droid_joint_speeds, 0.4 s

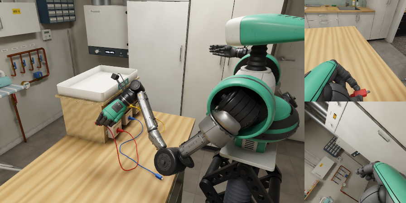R joints -38 29 83 132 -85 46 -110, 311 -505 1282, 85 53 -2, 53 -85 -2, 96, tips 15 -12 123, 21 106 124, 4 106 125, -13 107 122, -28 104 102. L joints 36 17 -23 107 -25 -115 114, 551 285 1069, 63 10 -77, 17 -98 1, 1, tips 14 -34 124, 16 -56 125, 7 -44 64, -10 -41 57, -22 -41 52. Torso joints 328. Base. Camera -41 844 1540, 46 -78 -43, -86 -51 1

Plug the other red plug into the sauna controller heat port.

[0.00, 0.00, 0.00, 0.01, -0.01, 0.00, 0.01, 0.00, 0.000, 0.000, 0.000, 0.000, 0.000, 0.000, 0.000, 0.000, 0.000, 0.000, 0.000, 0.000, 0.000, 0.000, 0.000, -0.11, -0.63, 0.13, 0.10, -0.72, 0.01, -0.44, 0.99, 0.000, 0.000, 0.000, 0.000, 0.000, 0.000, 0.000, -0.003, -0.001, 0.001, -0.002, -0.002, -0.001, -0.002, -0.003, 0.001, 0.000, 0.000, 0.000]
